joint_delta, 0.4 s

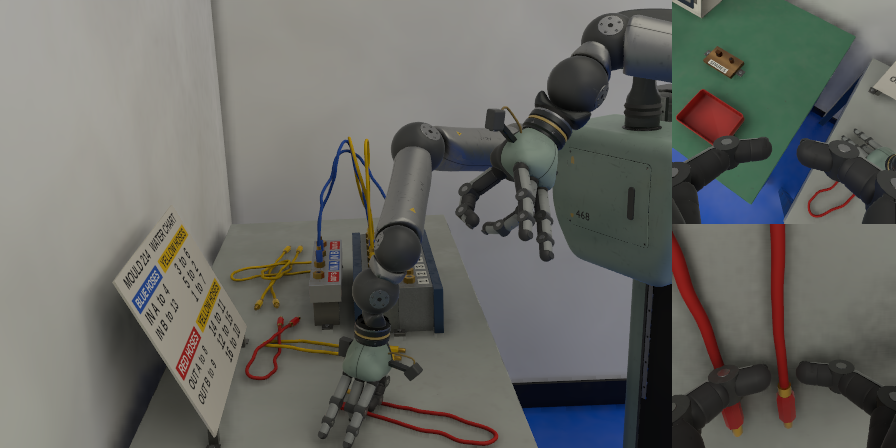R joints 105 -2 -127 65 -63 22 127, 642 -38 0, 9 -7 -99, 86 52 4, 17, tips 0 -18 128, 23 102 130, 0 16 130, -23 103 129. L joints 149 44 -115 106 -72 5 -119, 623 244 403, 70 0 -71, 0 -100 0, 17, tips 0 18 129, 23 -102 129, 0 -16 130, -23 -103 129. Torso joints 622. Base. Camera 1237 1028 726, -44 -85 -30, -88 48 -5

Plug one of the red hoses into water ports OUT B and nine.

R497506502508507488504491t500501501i500500501m500493500r500500500 L499499500497501501499501t500500500i500500500m500500500r500500500 B500500500
